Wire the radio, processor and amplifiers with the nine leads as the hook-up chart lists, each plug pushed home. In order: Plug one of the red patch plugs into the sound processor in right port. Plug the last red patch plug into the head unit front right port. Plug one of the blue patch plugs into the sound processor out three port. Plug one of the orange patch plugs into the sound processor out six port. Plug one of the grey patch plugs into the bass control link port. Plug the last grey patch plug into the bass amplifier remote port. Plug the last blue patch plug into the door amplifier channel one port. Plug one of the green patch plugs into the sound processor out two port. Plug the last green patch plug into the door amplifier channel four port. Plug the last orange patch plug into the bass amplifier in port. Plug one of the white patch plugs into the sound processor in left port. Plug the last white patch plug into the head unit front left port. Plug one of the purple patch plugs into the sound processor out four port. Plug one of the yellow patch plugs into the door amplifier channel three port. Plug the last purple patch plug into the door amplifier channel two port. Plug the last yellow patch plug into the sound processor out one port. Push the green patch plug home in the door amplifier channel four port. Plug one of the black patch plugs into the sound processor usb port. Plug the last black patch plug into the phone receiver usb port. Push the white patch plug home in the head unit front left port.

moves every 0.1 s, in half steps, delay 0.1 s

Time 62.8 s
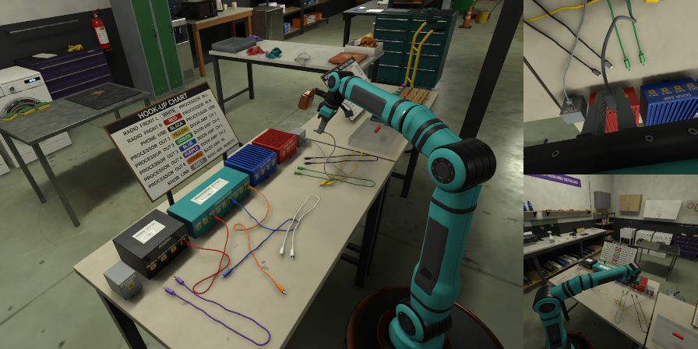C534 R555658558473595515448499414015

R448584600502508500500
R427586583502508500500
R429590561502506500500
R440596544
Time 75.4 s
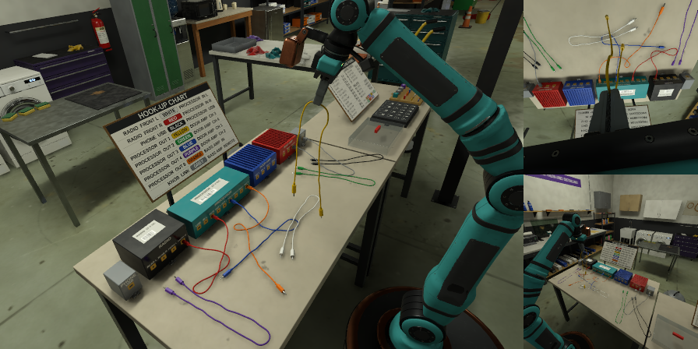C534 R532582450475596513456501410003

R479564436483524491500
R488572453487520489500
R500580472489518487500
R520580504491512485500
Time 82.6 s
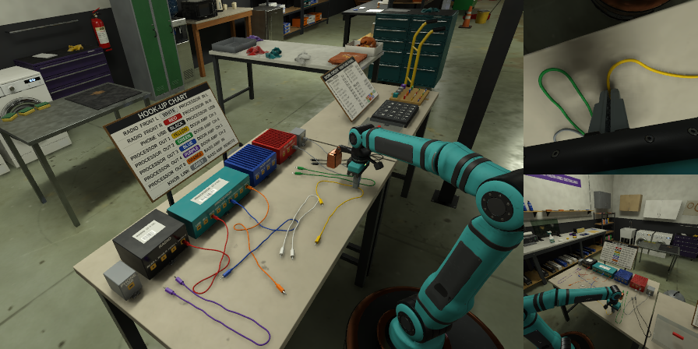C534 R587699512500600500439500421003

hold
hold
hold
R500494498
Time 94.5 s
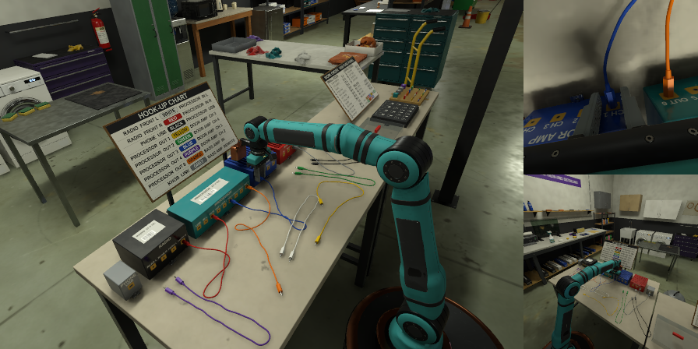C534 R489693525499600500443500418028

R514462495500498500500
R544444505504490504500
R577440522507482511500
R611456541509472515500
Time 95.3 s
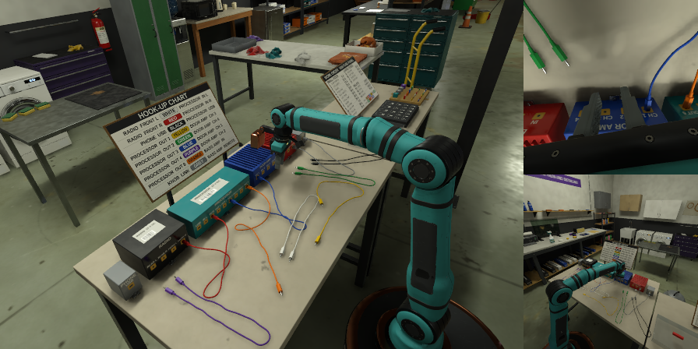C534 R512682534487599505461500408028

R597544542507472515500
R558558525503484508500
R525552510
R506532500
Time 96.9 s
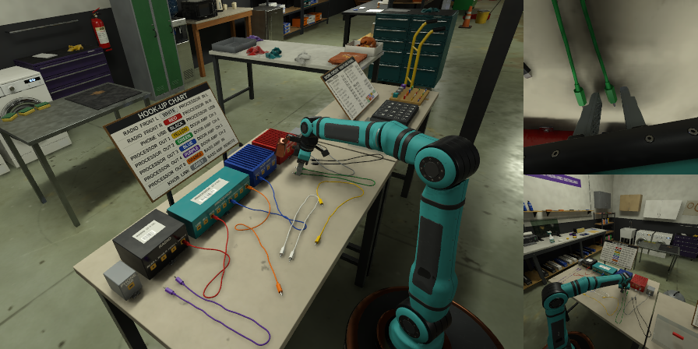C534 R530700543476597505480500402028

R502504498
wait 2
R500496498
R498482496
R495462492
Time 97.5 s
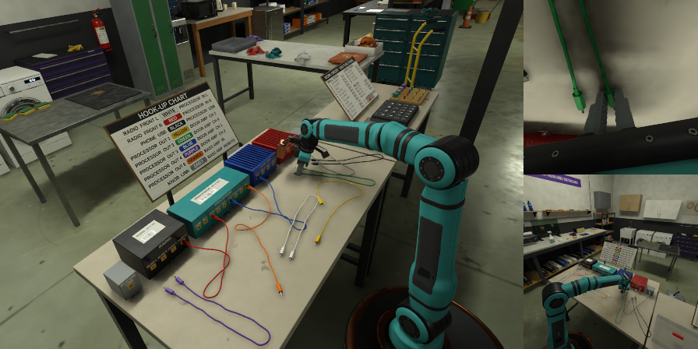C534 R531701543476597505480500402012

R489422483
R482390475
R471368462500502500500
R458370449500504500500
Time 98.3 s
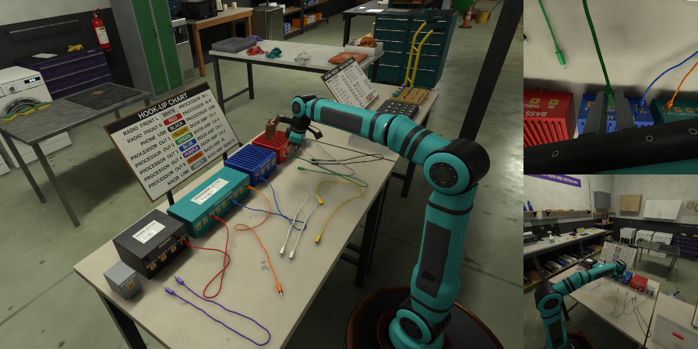C534 R519670530477597506475500403012

R403474386500522502500
R401486384500522502500
R401502382498520502500
R401514384498520502500
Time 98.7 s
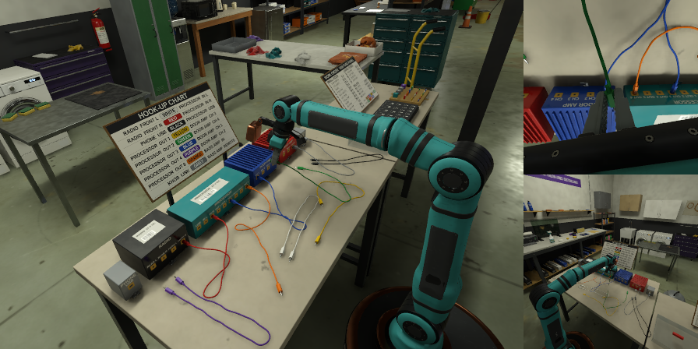C534 R502664510478597510462501407012

R403526384498518502500
R405534386500518500500
R406542390500518500500
R410552399500516502500
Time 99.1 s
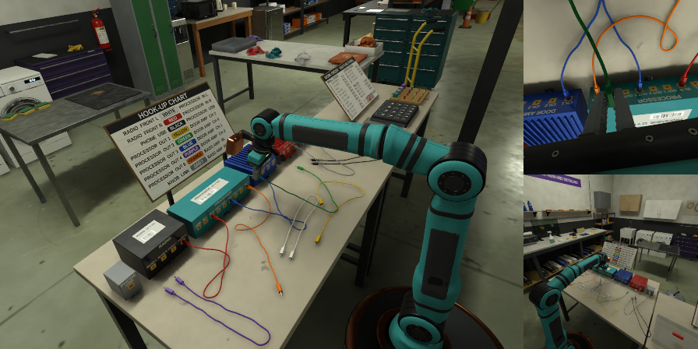C534 R484668490479597512451500413012

R420568422498514502500
R434582447498510502500
R451592480
R464588503
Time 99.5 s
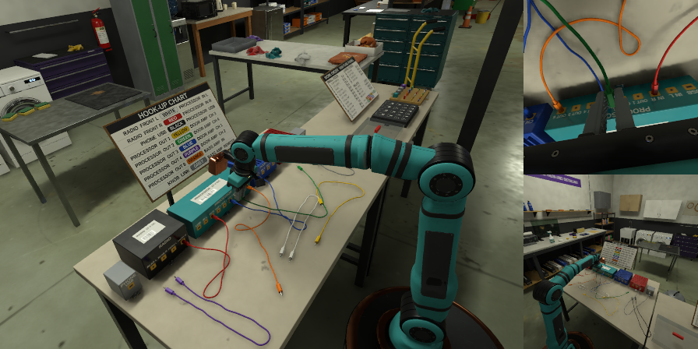C534 R469680475480597514443500418012

R473562518
R474532520
R483508515
hold
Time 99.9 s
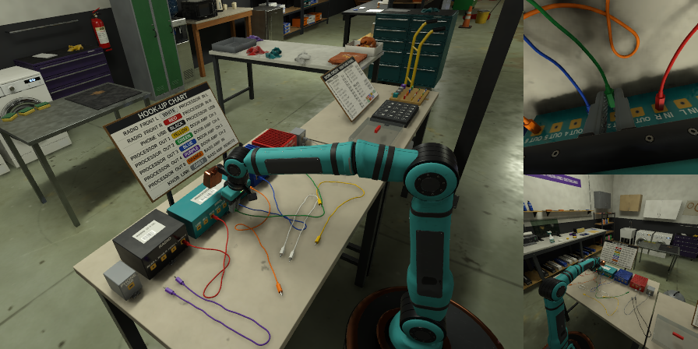C534 R463692476480597513443500418012

hold
hold
hold
hold
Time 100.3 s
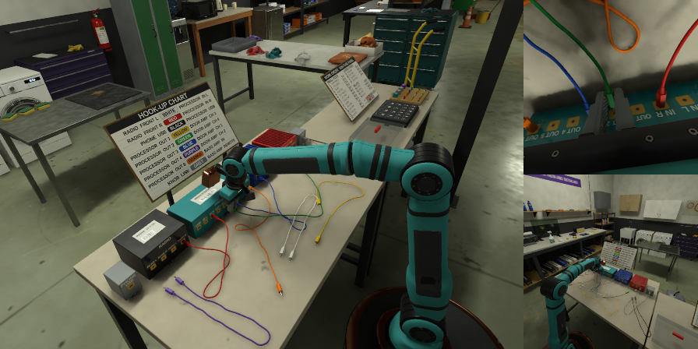C534 R462693477480597513443500418012

R498496502
R496496504502500500500
R493496508
R489498509
R481496515
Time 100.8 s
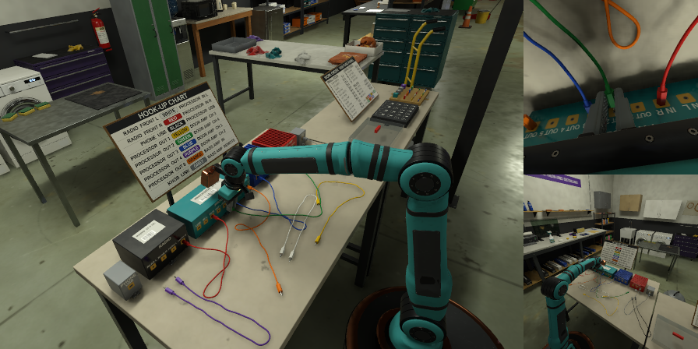C534 R460692478480597514443500418012

R473498518
R477498516
hold
hold
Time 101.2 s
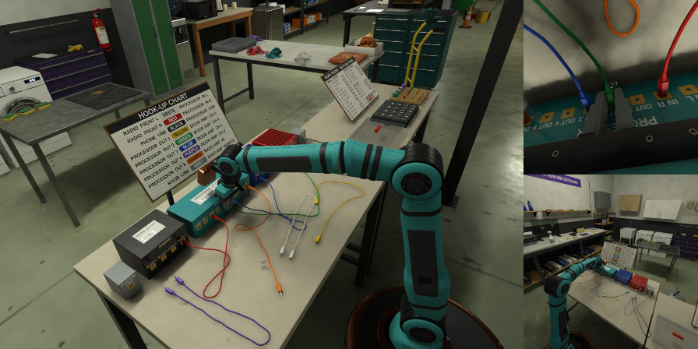C534 R457692481481597514443500418012

R494498504502500504500
R498498500
R502498498
R504498496
hold
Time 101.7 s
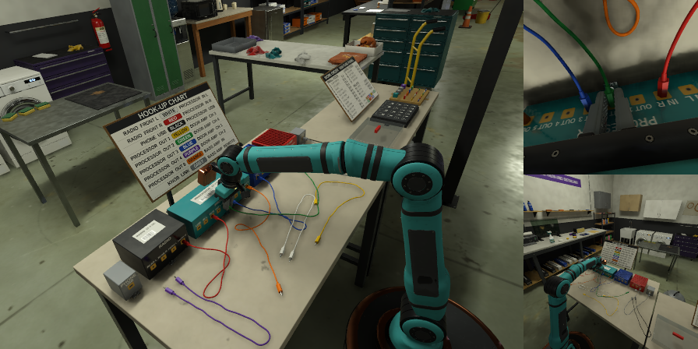C534 R457692481480597514443500418012

hold
hold
R502496498500500500516
hold
hold
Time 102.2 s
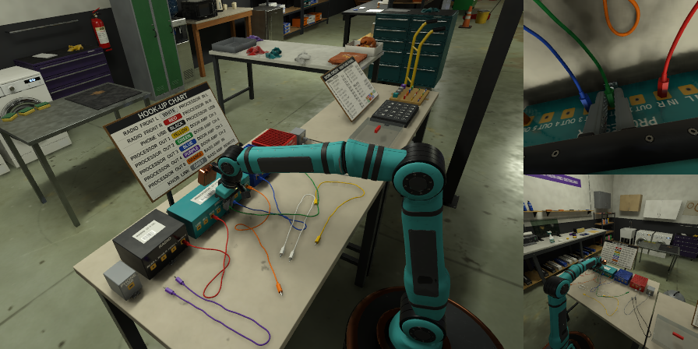C534 R457692480480597514443500418020

R502498498
R504492498
R508476497
R522456504500502500500
R548442526500506500500
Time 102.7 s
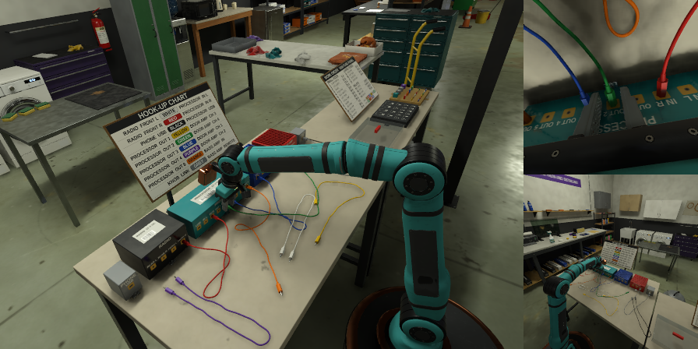C534 R458691480480597514443500418028

R576444556500512502500
R600460586502518502500
R610482603502520502500
R614496611502522502500
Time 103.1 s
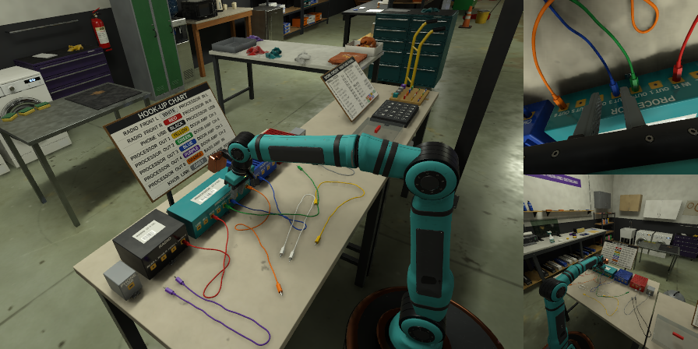C534 R469682488480597515438499422028

R616500613502522502500
R616498613504522500500
R616498613504520500500
R616498613504520500500
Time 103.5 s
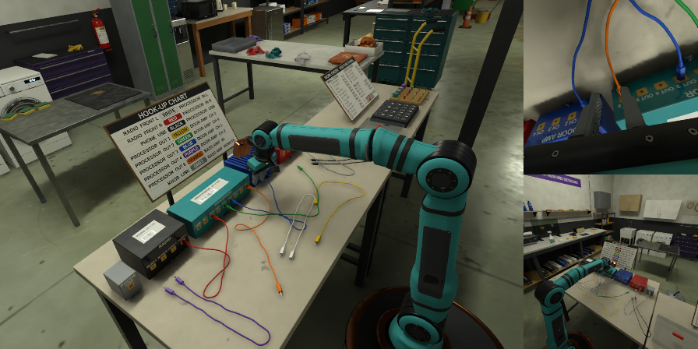C534 R489682508480596519428499431028

R616498611504522500500
R616498611504522500500
R616498611504522500500
R616498613504522500500
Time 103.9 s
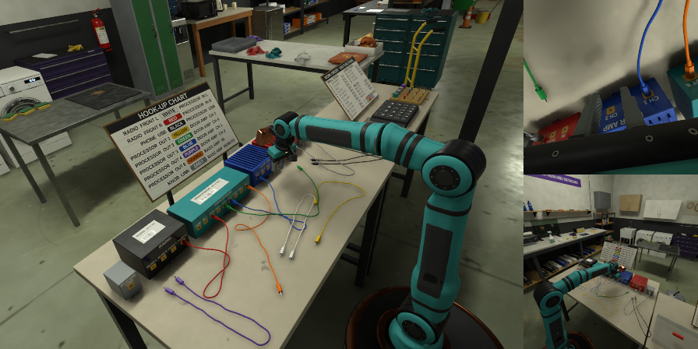C534 R509682528482596522420499440028

R610506607504520500500
R597528594504518500500
R575550570504514500500
R543558539
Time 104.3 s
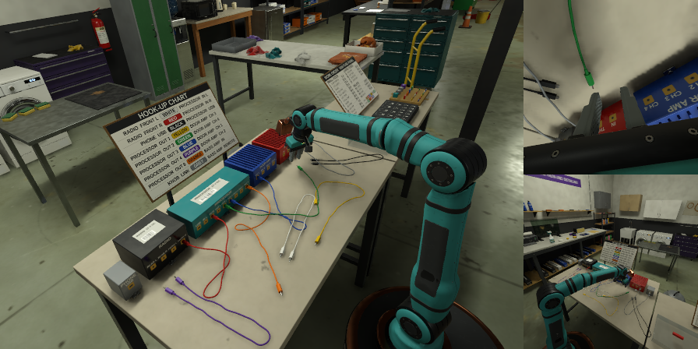C534 R528684548484595526413499451028

R517548515502504498500
R504528502
hold
hold
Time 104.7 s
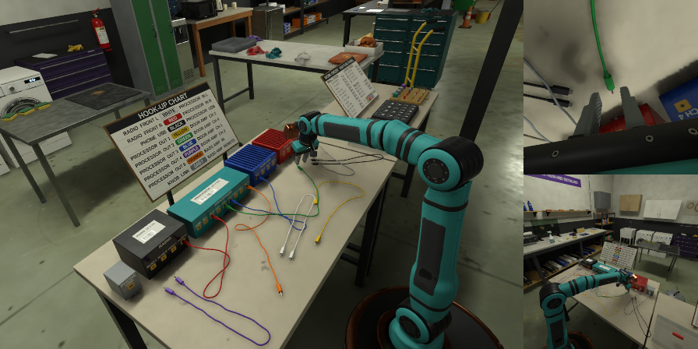C534 R534693553486595527411500454028

hold
R500512496500498500500
R500528496
R500540496
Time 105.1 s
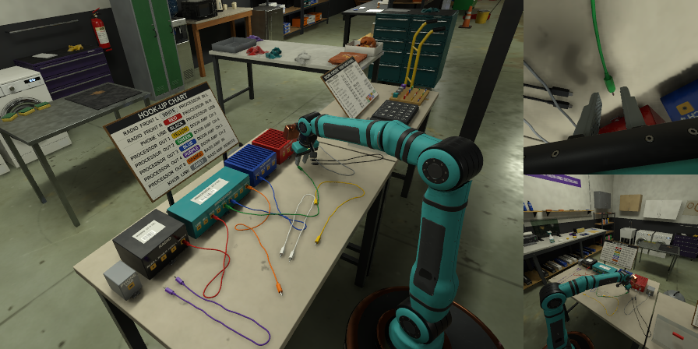C534 R534694553486595527411500454028

R500536498
R500524498
R502512498500498500472
hold
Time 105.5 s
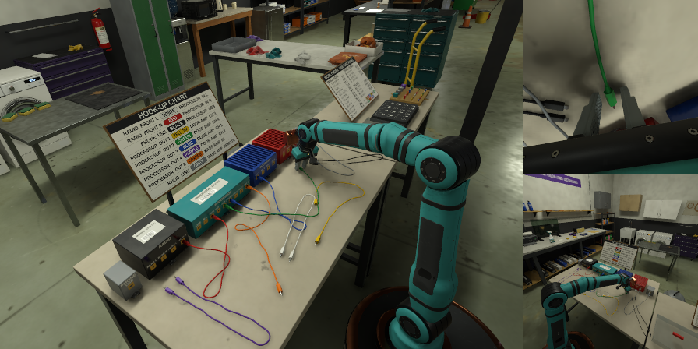C534 R534701553486595527412500453028

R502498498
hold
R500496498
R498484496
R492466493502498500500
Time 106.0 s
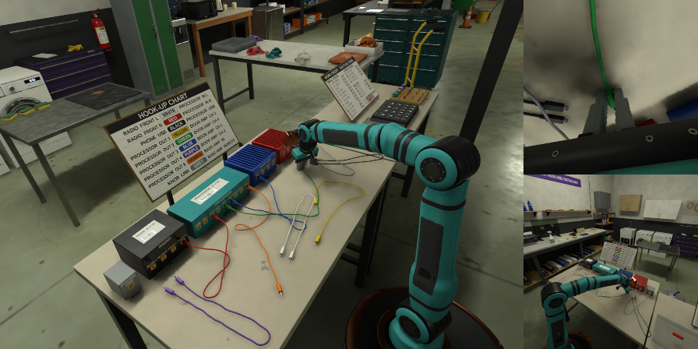C534 R534701553485595527412500453012

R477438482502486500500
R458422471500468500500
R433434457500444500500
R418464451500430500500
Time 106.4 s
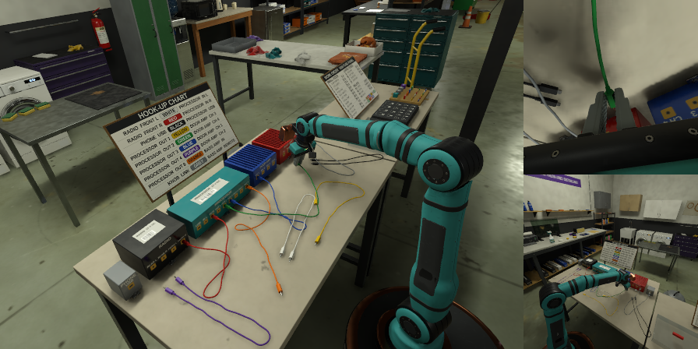C534 R529691550483595526418501443013

R414502469500438502500
R424526494498460502500
R445528514498482502500
R461516517
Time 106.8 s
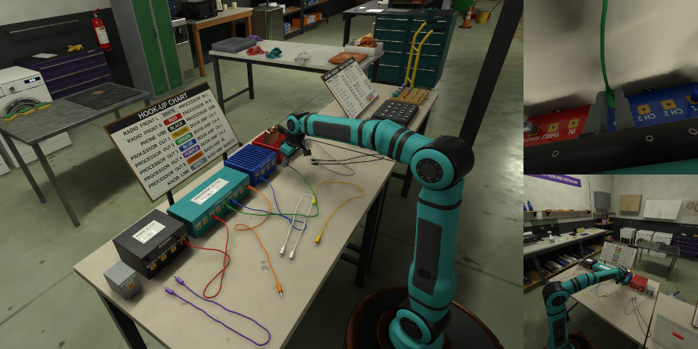C534 R514691546475595518441500419012

R479502508
hold
hold
hold
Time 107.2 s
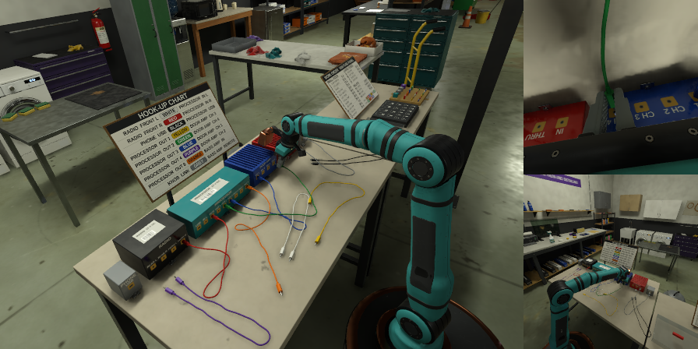C534 R510692548475595518442500418012

R502498502500498498500
R500498504
R493498508498498498500
R489496507
R479496512
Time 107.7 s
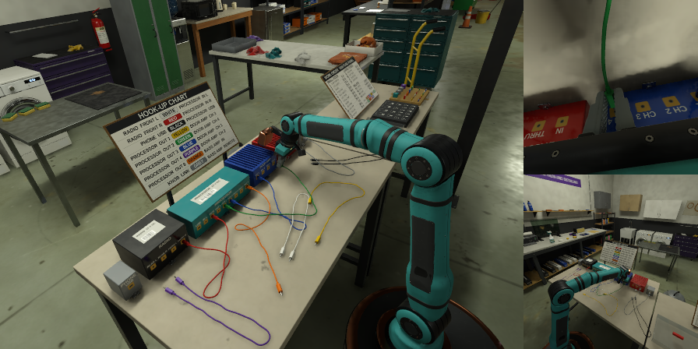C534 R510693549475595517443500418012

R473498518
R475498516
R485498511
hold
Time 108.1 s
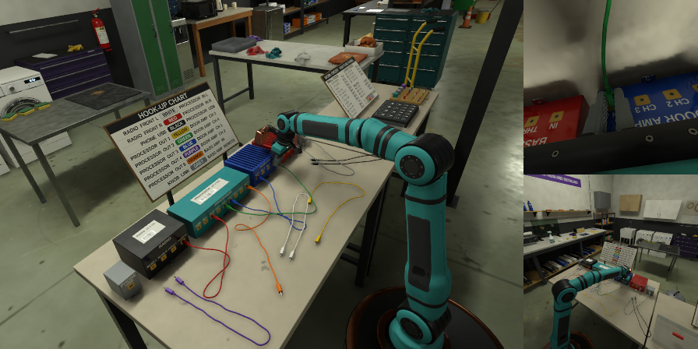C534 R507693551477596515444499417012

hold
R498498502
R504498498
R504498496
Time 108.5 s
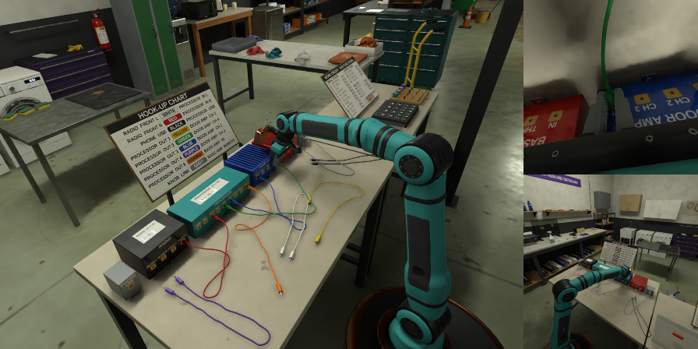C534 R507693551476596515443499418012

hold
hold
R502498498500500500516
hold
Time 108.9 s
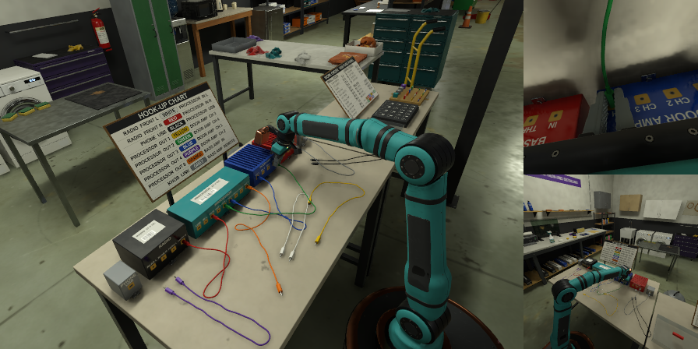C534 R507693551475596516443500418012

hold
R502496496
R502492496
R504480494
R507464487500498500500
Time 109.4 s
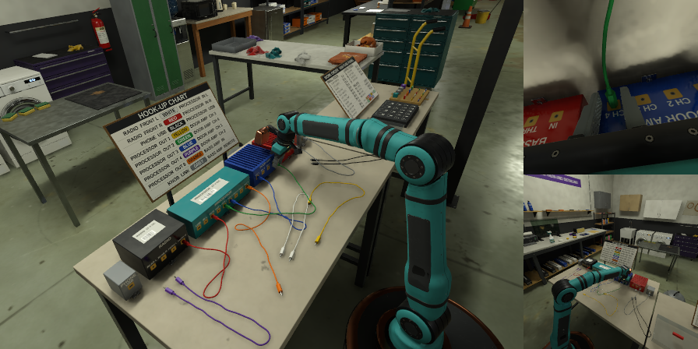C534 R507693551476596516443500418028

R509446457500486498500
R510436421500470496500
R503452382498452494500
R499474357496438494500
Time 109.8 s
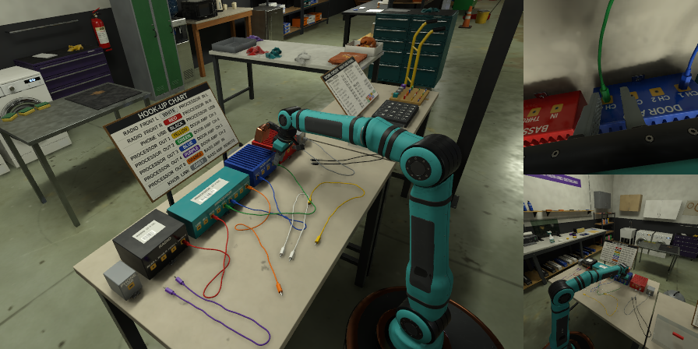C534 R508685545475596514450500414028

R492494343497432492500
R492498339497430492500
R493498337499430492500
R494498339499430492500
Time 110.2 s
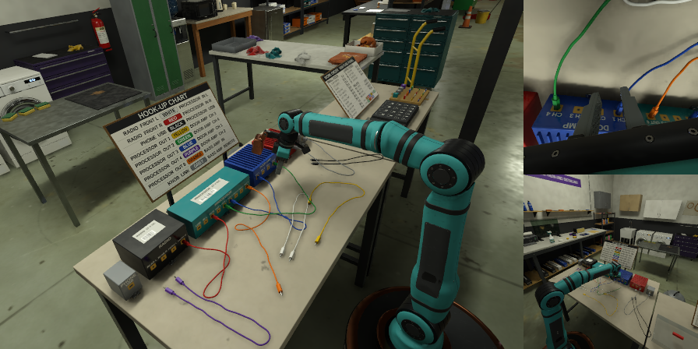C534 R507682519477597504487501401028

R494498339499430492500
R494498341499430492500
R494500341501430492500
R496500341501430492500
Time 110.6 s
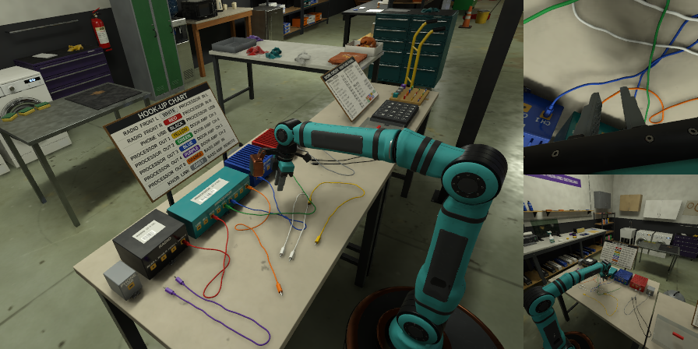C534 R506682491482598496529501404028

R496498341503428492500
R496498343503428492500
R494498343505430492500
R494500343504430494500
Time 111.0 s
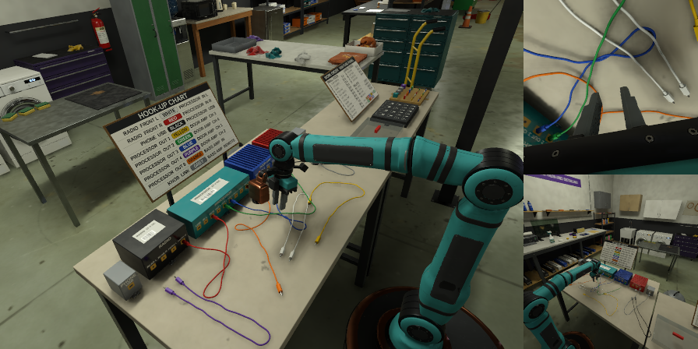C534 R505682463490599492567501426028

R494500343504430494500
R494500345504430496500
R494498345506430496500
R494498345506430498500
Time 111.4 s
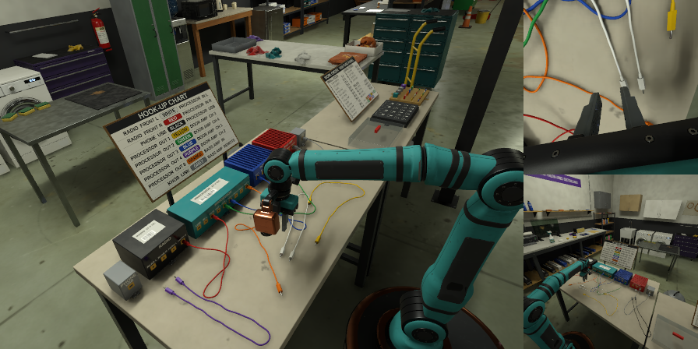C534 R504682436497600494592500461028

R494500345506430498500
R494506351506432498500
R494528371504440498500
R494550397504454500500
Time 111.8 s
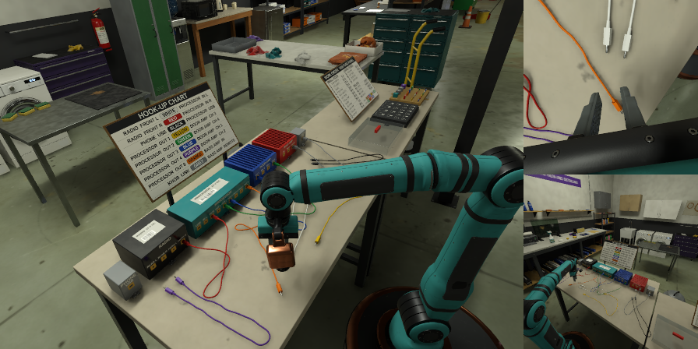C534 R503682409500600498600500502028

R497560438502472500500
R498554470
R500532494
R502514500
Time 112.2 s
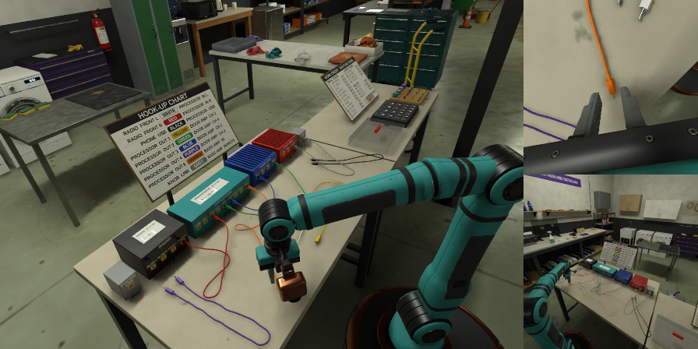C534 R502692395500600501597500524028

hold
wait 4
R502498502
hold
hold
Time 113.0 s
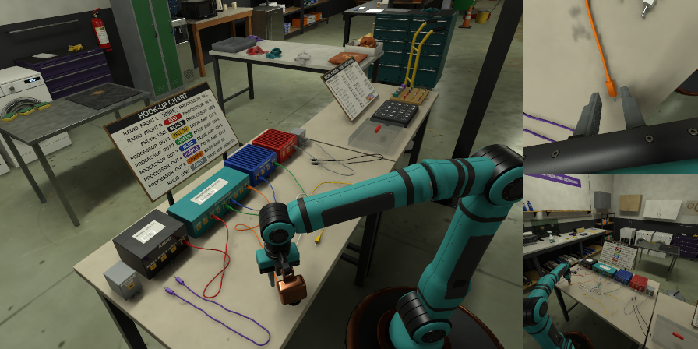C534 R502694395500600500597500524028

R502498502
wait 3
R502514500500498500500
R502530500500496500500
R500540500
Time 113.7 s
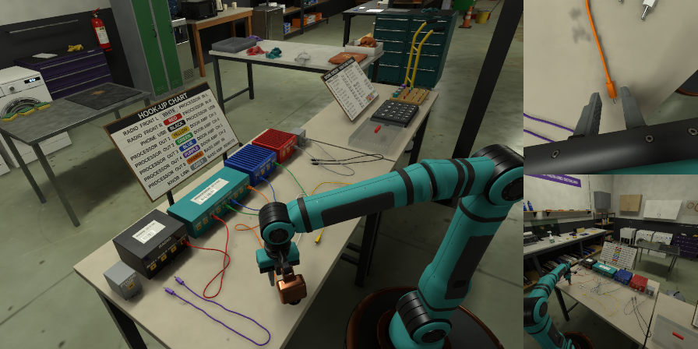C534 R502694396500600500597500524028

R502536500
R502524500
R502514500498500502472
hold
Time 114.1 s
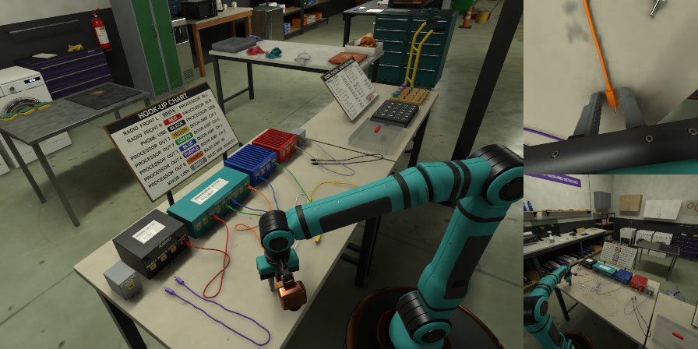C534 R502701396500600501597500526028

hold
R502500500500500500500
R502496500
R504484502
R504464506
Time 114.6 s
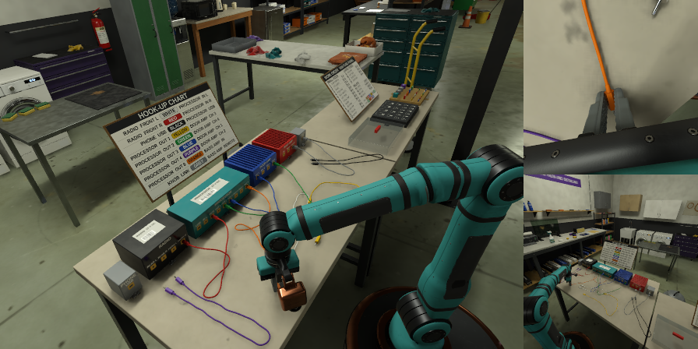C534 R502702396500600500597500525012

R505426516
R506394525
R509370539500504500500
R512366551502512500500
